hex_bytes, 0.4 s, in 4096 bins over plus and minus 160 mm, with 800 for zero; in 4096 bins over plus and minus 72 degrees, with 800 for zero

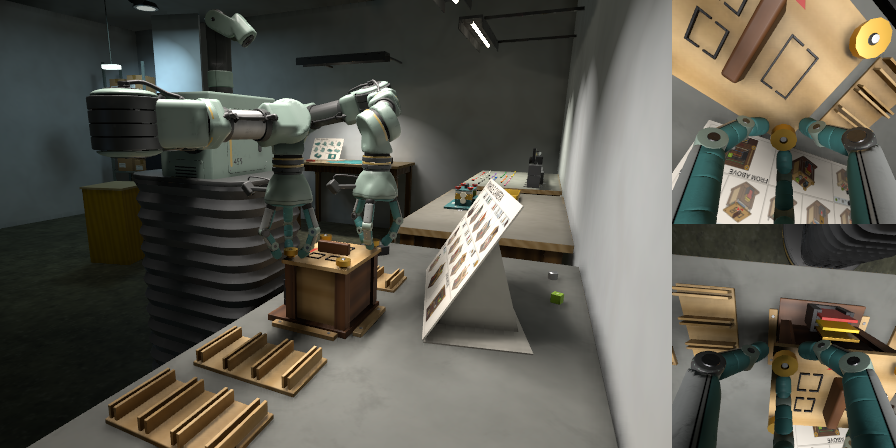R -89 231 805, 0 100 0, 78 0 62, 37, tips 0 -27 147, 23 13 147, -23 13 147. L 82 231 882, -1 100 2, -65 -2 76, 37, tips 0 26 147, 23 -13 147, -23 -13 147. Base. Camera 387, 0 22 98, 100 -1 0

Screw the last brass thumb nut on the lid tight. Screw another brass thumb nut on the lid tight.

7F88037FE803800280BC58008008008008008008008008008008008008087FC293BD3800800800800800800800800800800800800
